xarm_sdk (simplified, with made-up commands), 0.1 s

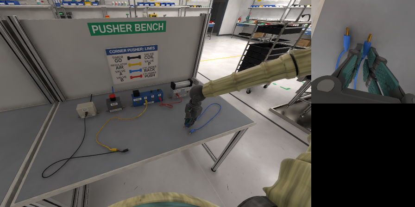R 571 -361 859, 3 0 -100, 94 35 3, 12. Base. Camera 135 -23 1427, 75 -20 -63, -25 -97 0
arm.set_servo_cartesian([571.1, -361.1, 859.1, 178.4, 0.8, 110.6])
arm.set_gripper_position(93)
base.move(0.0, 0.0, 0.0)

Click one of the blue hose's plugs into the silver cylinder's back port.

arm.set_servo_cartesian([590.1, -375.7, 893.3, 171.4, 4.6, 101.2])
arm.set_gripper_position(1)
